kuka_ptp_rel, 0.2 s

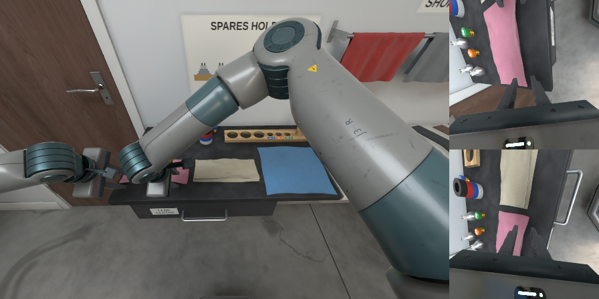R joints 110 -14 -114 106 -106 72 34, 514 177 841, 50 0 -87, -87 -1 -50, 35. L joints 79 76 -87 140 55 -75 -21, 512 361 841, 50 0 -87, -87 -1 -50, 36. Torso joints 595. Base. Head 0 42. Camera 138 4 1326, 74 0 -67, 0 -100 0

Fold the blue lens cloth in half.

R: PTP_REL {A1 0.26, A2 1.71, A3 0.24, A4 1.32, A5 0.31, A6 -0.39, A7 -0.52}
R: GRIP(42.6)
L: PTP_REL {A1 0.96, A2 -1.76, A3 -0.16, A4 0.35, A5 0.45, A6 -1.77, A7 1.44}
L: GRIP(40.9)
